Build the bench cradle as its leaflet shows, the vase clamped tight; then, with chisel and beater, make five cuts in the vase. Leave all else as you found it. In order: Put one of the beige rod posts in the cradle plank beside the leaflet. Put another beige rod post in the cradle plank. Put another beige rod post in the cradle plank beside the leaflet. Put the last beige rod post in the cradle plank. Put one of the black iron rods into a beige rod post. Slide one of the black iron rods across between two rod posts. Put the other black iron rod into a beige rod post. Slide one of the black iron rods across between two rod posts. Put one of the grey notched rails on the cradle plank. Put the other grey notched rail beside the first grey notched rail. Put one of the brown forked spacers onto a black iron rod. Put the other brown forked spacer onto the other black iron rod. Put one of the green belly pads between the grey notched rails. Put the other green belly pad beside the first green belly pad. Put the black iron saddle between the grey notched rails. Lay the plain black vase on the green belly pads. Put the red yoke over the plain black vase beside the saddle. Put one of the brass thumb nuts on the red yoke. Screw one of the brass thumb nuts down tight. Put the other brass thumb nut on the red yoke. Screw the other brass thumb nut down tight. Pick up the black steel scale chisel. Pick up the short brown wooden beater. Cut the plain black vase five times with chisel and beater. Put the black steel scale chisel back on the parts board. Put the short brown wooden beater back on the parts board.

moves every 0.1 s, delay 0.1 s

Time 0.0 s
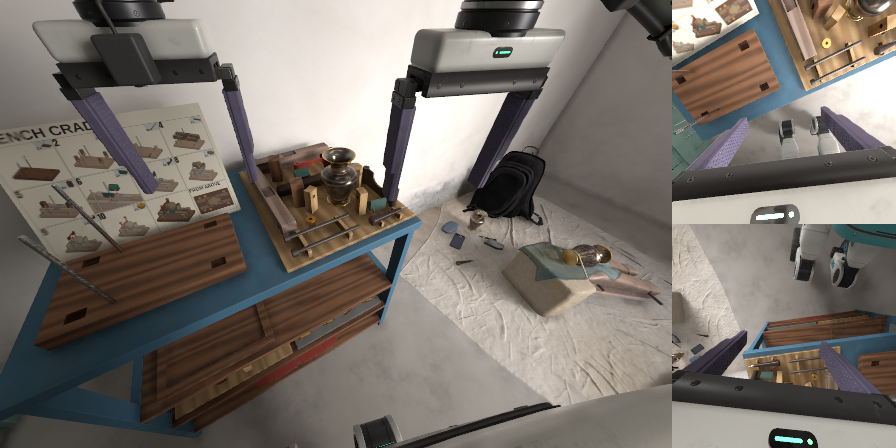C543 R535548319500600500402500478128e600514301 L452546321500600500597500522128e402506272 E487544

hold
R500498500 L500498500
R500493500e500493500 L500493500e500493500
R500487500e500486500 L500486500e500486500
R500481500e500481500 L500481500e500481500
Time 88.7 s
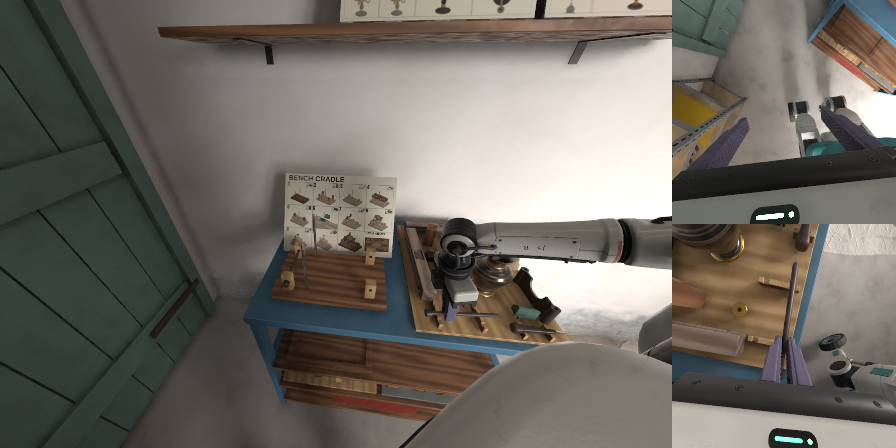C535 R573633337520598500498500400009e619542298 L420566246500600500584500554128e377518188 E467535

R464501488500471499500
R463502488500471500500
R464502488500471500500e481497523 Le500500500
R464501488500471500500
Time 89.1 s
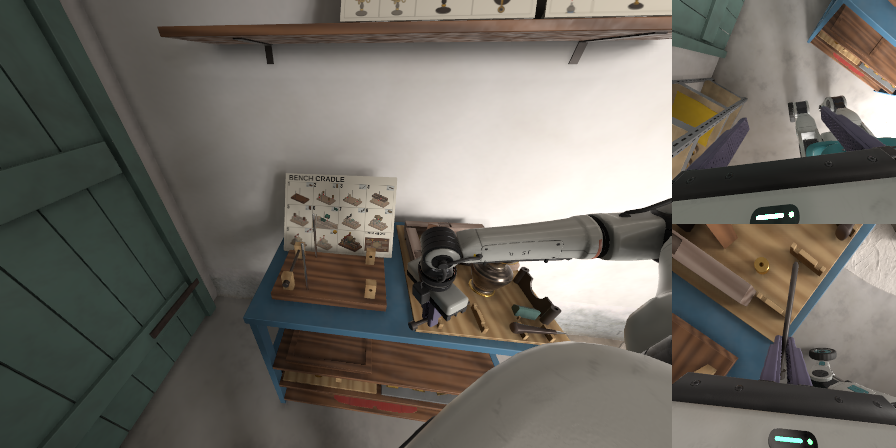C535 R560633332520598508536500407009e613542306 L420566246500600500584500554128e377518188 E467535

R463500489500471500500
R463502487499471500500
R463501488500471501500
R464501488500471501500e472497521
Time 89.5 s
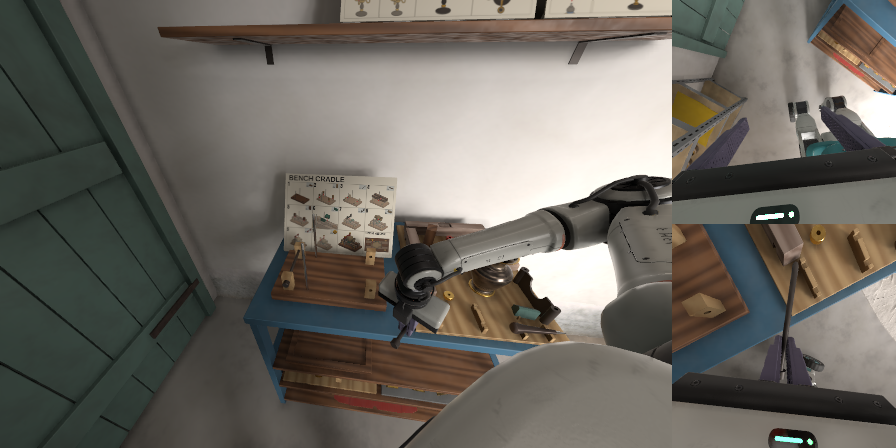C535 R544634327515598515573500432009e602541318 L420566246500600500584500554128e377518188 E467535

R465501488500472500500
R466501489500474500500
R474501490499479501500
R482500493500486501500
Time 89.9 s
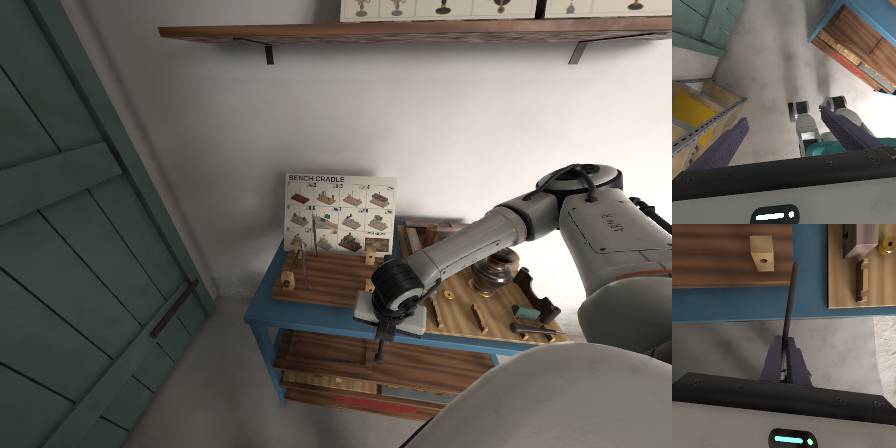C535 R526634322506598520597499474009e589540326 L420566246500600500584500554128e377518188 E467535

R490499497500493501500
R497500499500498500500
hold
hold
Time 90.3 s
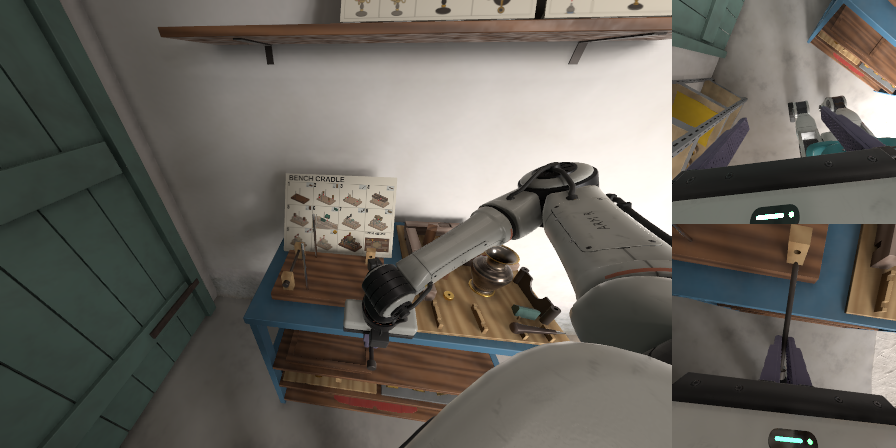C535 R521635320502598521599500488009e585541328 L420566246500600500584500554128e377518188 E467535

R500499506500501500500
R499499512500502500500
R499499512
R501500510
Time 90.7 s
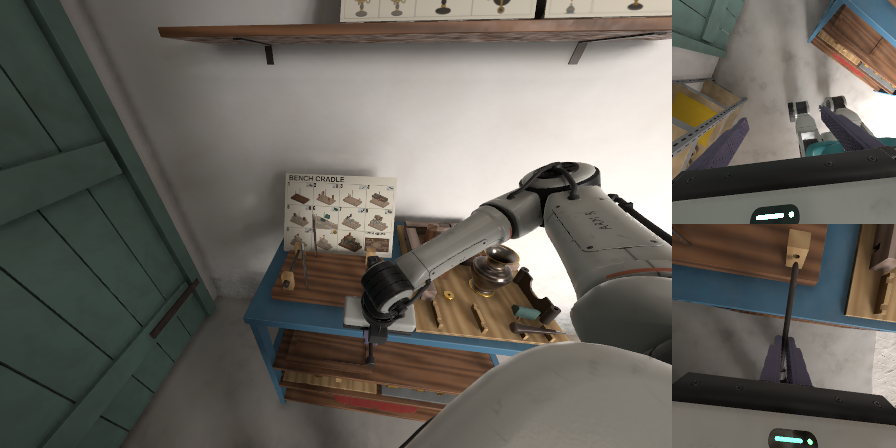C535 R521635322503598520599500486009e586540328 L420566246500600500584500554128e377518188 E467535

R501500509
R501499508
R501499505
hold
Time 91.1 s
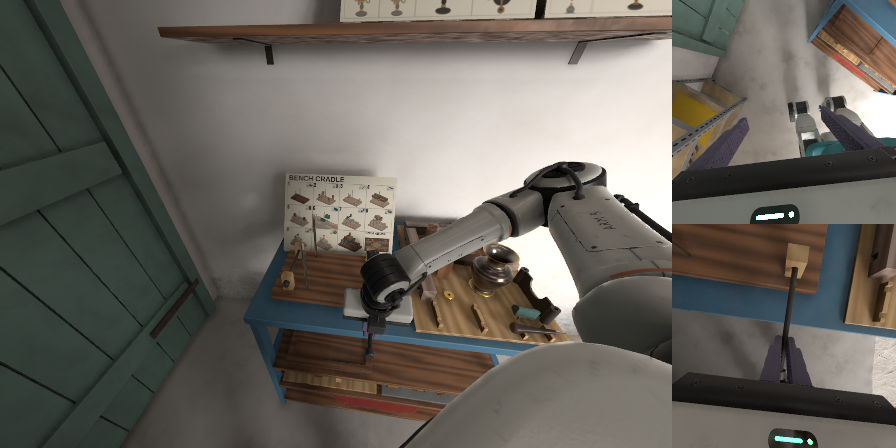C535 R521635326503598520599500486009e587540327 L420566246500600500584500554128e377518188 E467535

hold
hold
R501500510
R503500520e504495497
